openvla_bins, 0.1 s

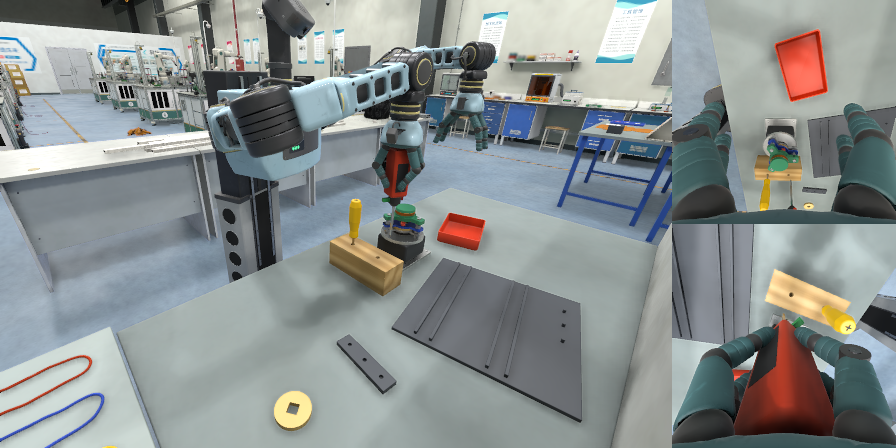R 136 -96 687, -2 89 45, -90 -21 37, 16, tips 19 -15 130, 19 17 130, -19 19 131, -19 -18 131. L 365 -243 900, -2 89 45, 69 34 -64, 112, tips 19 66 131, 19 -66 131, -19 -66 131, -19 66 131. Base. Camera 476, 2 -90 -44

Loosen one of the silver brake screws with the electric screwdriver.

133 123 130 127 141 134 3 128 128 128 128 128 128 128 128 128 128 128 128 128 128 128 128 128 128 255 128 128 128 128 128 128 128 128 128 128 128 128 128 128 128
